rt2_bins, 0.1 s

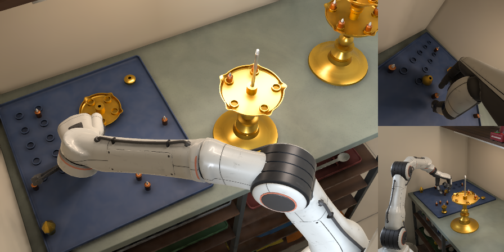R 677 305 43, 2 -15 -99, 97 -22 6, 22, tips 21 37 176, 21 98 178, 9 61 105, -14 57 94, -31 55 84. Base. Camera -40 506 1182, 46 -34 -82, -60 -80 -1

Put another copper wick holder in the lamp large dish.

0 128 128 125 128 128 128 214 128 128 128 128 128 128 128 128 128 128 128 128 128 128 128 128 128 128
